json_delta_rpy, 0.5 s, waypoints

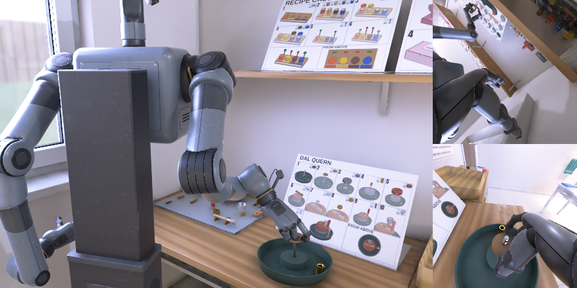R 153 -447 96, 31 -26 -91, -75 -66 -7, 30, tips 17 15 110, 27 78 110, 6 45 64, -14 43 57. L 91 266 114, 88 34 32, -28 93 -22, 96, tips 17 13 122, 29 -106 123, 6 -107 125, -18 -107 121. Base. Camera -848 -456 614, 94 24 -23, 25 -97 0

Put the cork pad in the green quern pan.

{"right": {"position": {"x": 0.6, "y": -0.5, "z": -57.8}, "rotation": {"roll": 0.0, "pitch": 0.0, "yaw": 0.1}, "grip": 0.16, "thumb": {"thumb_x": 0.8, "thumb_y": 7.5, "thumb_z": -1.2}, "index": {"index_x": 0.1, "index_y": -7.4, "index_z": -1.9}, "middle": {"middle_x": 0.0, "middle_y": 0.0, "middle_z": -0.1}, "ring": {"ring_x": 0.1, "ring_y": 0.0, "ring_z": -0.1}}, "left": {"index": {"index_x": 0.0, "index_y": 0.1, "index_z": 0.0}, "middle": {"middle_x": 0.0, "middle_y": 0.1, "middle_z": 0.0}}}
